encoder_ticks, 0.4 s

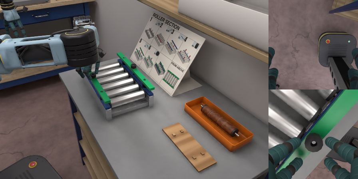R joints 102 53 -107 114 93 -80 -140, 432 -192 926, 0 0 -100, -94 -35 0, 35, tips 19 -26 131, 19 26 131, -19 25 131, -19 -25 131. L joints 102 86 -91 137 -82 97 -39, 329 291 993, 0 0 -100, 0 -100 0, 112, tips 19 66 131, 19 -66 131, -19 -66 131, -19 66 131. Torso joints 677. Base. Camera -52 -954 1482, 57 57 -59, 71 -71 0
3210,2648,829,3348,3110,1135,454,35,19,-26,131,19,26,131,-19,25,131,-19,-25,131,3205,3028,1013,3604,1119,3149,1606,112,19,66,131,19,-66,131,-19,-66,131,-19,66,131,677,0,0,2048

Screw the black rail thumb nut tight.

3212,2655,826,3357,3109,1136,342,35,19,-26,131,19,26,131,-19,25,131,-19,-25,131,3204,3028,1012,3605,1118,3147,1606,112,19,66,131,19,-66,131,-19,-66,131,-19,66,131,678,0,0,2048
